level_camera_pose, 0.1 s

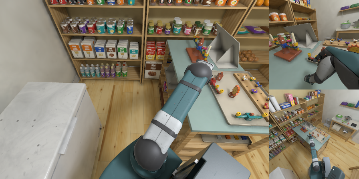R 529 656 781, -9 66 75, 99 0 11, 36, tips 15 12 125, 15 81 126, 6 44 74. Base. Head -40 49. Camera 776, 0 75 66, 100 0 0
R632664445491566575599500511036t500500500i500500500m500500500 B500500500 E500500

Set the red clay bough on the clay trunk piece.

R645667441496567574600500505036
